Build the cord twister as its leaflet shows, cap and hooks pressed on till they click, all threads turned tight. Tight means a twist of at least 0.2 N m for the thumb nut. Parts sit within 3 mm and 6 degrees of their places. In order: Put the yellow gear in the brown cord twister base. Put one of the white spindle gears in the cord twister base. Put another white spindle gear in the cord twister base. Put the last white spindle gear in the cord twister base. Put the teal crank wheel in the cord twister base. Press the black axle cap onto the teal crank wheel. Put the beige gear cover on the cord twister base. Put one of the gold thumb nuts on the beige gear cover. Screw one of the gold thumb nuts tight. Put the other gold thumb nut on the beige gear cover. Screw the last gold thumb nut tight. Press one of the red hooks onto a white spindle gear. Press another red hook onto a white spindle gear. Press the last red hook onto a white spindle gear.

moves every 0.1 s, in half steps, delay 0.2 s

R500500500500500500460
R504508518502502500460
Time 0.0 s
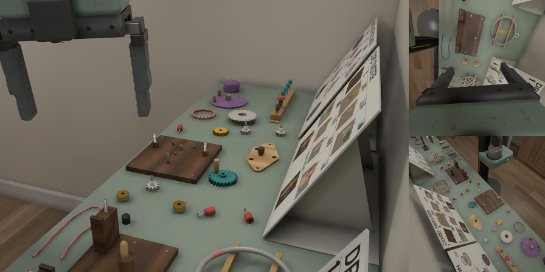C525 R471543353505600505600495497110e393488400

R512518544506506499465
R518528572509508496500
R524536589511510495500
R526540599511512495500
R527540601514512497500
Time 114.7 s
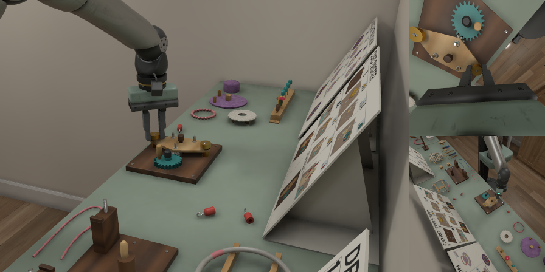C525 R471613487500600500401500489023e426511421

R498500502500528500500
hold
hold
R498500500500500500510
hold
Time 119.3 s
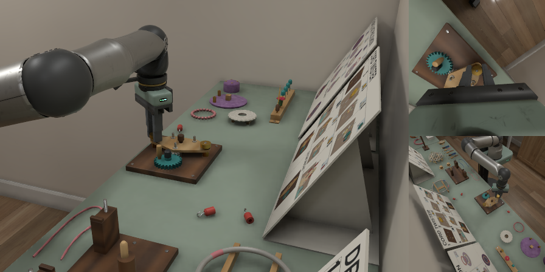C525 R471613487500600500457500590023e447548400

R500500500500616500500
R500500500498618500500e491474506
R500500500498616500500
R500500500500616500500
R500500498500618498500
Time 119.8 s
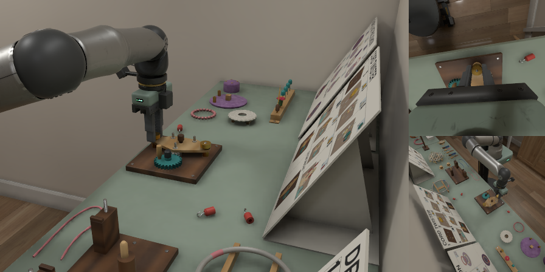C525 R471613487500600500560500580023e445541401

R500500498498618500500e488470511
R498500498498616500500
R498500500500616500500
R498500500500616500500e483468514
R498500498498616500500
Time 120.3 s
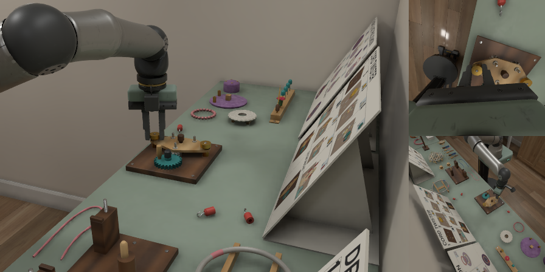C525 R471613487500600500598500482023e441532404

R498500498498618500500
R498500498498618500500e482468520
R498500498498616500500
R498500498498616500500
R498500500498616500500
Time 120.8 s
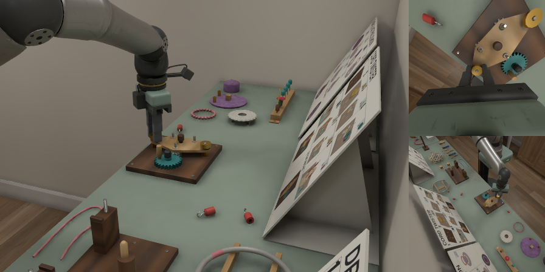C525 R471613487500600500527500404023e436523410

R498500500498616500500e479472525
R498500500498616500500
R498500500498618500500
R498500500498618500500
R498500500498616500500e478478528
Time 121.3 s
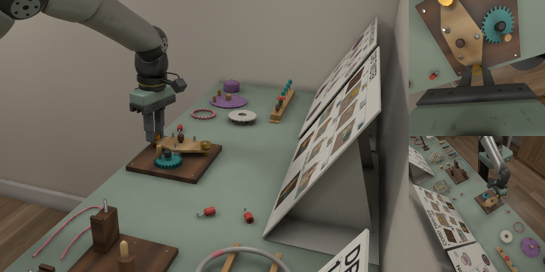C525 R471613487500600500426500433023e429514417

R498500500498598500500
R498500500500552500500
R498500500500514500500
hold
hold
